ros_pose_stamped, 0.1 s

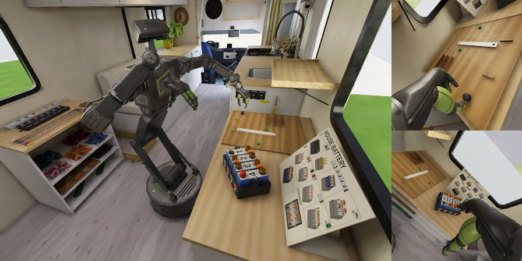R 381 -210 382, 0 -1 -100, 92 39 0, 96, tips 15 -12 123, 21 106 124, 4 106 125, -13 107 122, -28 104 102. L 424 465 85, 0 0 -100, -96 27 0, 25, tips 15 -20 125, 15 -75 125, 6 -44 74, -10 -40 66, -21 -39 60. Base. Camera 840 -763 726, -48 67 -56, 83 55 -7
right_pose: {position: {x: 0.3807, y: -0.2099, z: 0.3817}, orientation: {x: 0.552, y: 0.834, z: -0.003, w: 0.003}}
right_gripper: {position: 0.0960}
right_thumb: {thumb_x: 0.0150, thumb_y: -0.0121, thumb_z: 0.1231}
right_index: {index_x: 0.0211, index_y: 0.1057, index_z: 0.1242}
right_middle: {middle_x: 0.0040, middle_y: 0.1063, middle_z: 0.1253}
right_ring: {ring_x: -0.0125, ring_y: 0.1067, ring_z: 0.1216}
right_little: {little_x: -0.0281, little_y: 0.1044, little_z: 0.1022}
left_pose: {position: {x: 0.4238, y: 0.4653, z: 0.0854}, orientation: {x: -0.604, y: 0.797, z: 0.000, w: 0.003}}
left_gripper: {position: 0.0246}
left_thumb: {thumb_x: 0.0150, thumb_y: -0.0195, thumb_z: 0.1246}
left_index: {index_x: 0.0153, index_y: -0.0746, index_z: 0.1254}
left_middle: {middle_x: 0.0061, middle_y: -0.0438, middle_z: 0.0739}
left_ring: {ring_x: -0.0101, ring_y: -0.0404, ring_z: 0.0658}
left_little: {little_x: -0.0212, little_y: -0.0388, little_z: 0.0597}
base: {forward: 0.0000, left: 0.0000, turn_left: 0.000}

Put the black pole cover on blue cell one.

right_pose: {position: {x: 0.3807, y: -0.2098, z: 0.3818}, orientation: {x: 0.552, y: 0.834, z: -0.003, w: 0.003}}
right_thumb: {thumb_x: 0.0149, thumb_y: -0.0120, thumb_z: 0.1231}
left_pose: {position: {x: 0.4247, y: 0.4728, z: 0.0796}, orientation: {x: -0.613, y: 0.790, z: -0.001, w: 0.004}}
left_gripper: {position: 0.0249}
left_thumb: {thumb_x: 0.0156, thumb_y: -0.0196, thumb_z: 0.1245}
left_index: {index_x: 0.0153, index_y: -0.0746, index_z: 0.1253}
left_middle: {middle_x: 0.0066, middle_y: -0.0432, middle_z: 0.0740}
left_ring: {ring_x: -0.0101, ring_y: -0.0404, ring_z: 0.0657}
left_little: {little_x: -0.0209, little_y: -0.0387, little_z: 0.0598}
base: {forward: 0.0002, left: -0.0001, turn_left: 0.000}
